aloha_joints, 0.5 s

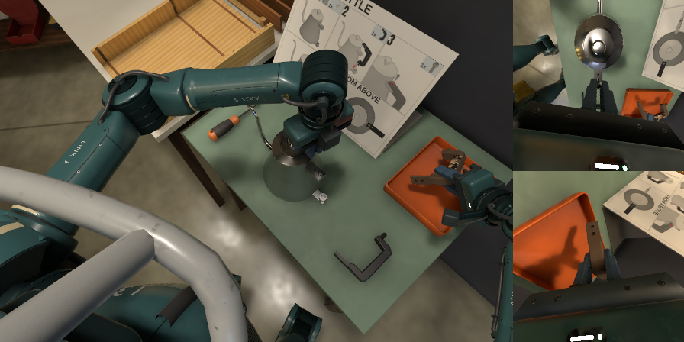R joints 21 40 -14 86 -108 59 -142, 567 -293 96, 55 50 -67, 34 59 73, 22. L joints 81 8 -77 82 -100 101 127, 463 -22 219, 0 1 -100, 81 -59 -1, 8. Torso joints 405. Base. Camera 181 -96 782, 32 26 -91, 42 -90 -11
[1.416, 0.137, -1.341, 1.438, -1.752, 1.764, 2.209, 0.07, 0.370, 0.704, -0.247, 1.503, -1.892, 1.037, -2.473, 0.20, 0.405, 0.000, 0.000, 0.000]

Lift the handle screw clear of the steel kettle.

[1.415, 0.137, -1.341, 1.439, -1.752, 1.764, 2.209, 0.00, 0.315, 0.678, -0.259, 1.450, -1.880, 0.962, -2.553, 0.00, 0.405, 0.000, 0.000, 0.000]
